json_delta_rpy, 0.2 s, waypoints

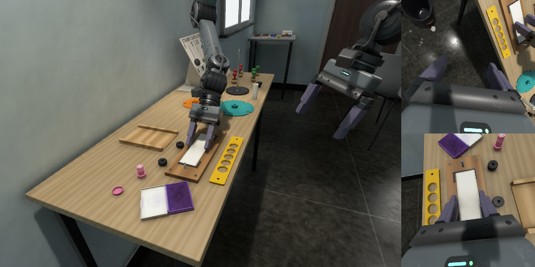R 431 -223 33, 70 -2 -71, 1 -100 4, 49. L 445 88 171, 13 -33 -94, -65 -74 17, 94. Base. Camera 955 10 408, -79 -34 -51, -37 93 -4

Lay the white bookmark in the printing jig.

{"right": {"position": {"x": 1.2, "y": 0.0, "z": 0.2}, "rotation": {"roll": 0.0, "pitch": -0.1, "yaw": 0.0}, "grip": 0.68}, "left": {"position": {"x": 0.5, "y": 0.1, "z": 0.2}}}
